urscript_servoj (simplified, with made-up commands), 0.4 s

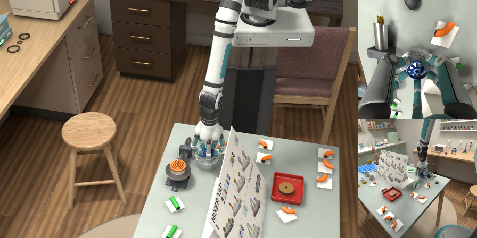R joints 26 53 104 1 23 -60, 497 -205 63, 0 0 -100, 84 54 0, 47, tips 0 -31 147, 28 -9 146, 18 25 147, -19 26 147, -29 -10 147. Torso joints 868. Base. Camera 1908 -345 1419, -76 2 -65, 2 100 0
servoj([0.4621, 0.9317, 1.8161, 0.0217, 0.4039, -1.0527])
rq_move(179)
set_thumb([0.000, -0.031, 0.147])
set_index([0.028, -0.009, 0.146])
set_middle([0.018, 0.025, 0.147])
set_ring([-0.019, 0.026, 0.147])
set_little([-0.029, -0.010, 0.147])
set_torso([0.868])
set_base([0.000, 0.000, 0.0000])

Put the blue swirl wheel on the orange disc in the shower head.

servoj([0.4628, 0.9042, 1.8292, 0.0209, 0.4182, -1.0523])
rq_move(205)
set_thumb([0.000, -0.024, 0.144])
set_index([0.022, -0.007, 0.144])
set_middle([0.013, 0.017, 0.144])
set_ring([-0.012, 0.018, 0.143])
set_little([-0.020, -0.006, 0.143])
set_base([0.000, 0.000, 0.0001])
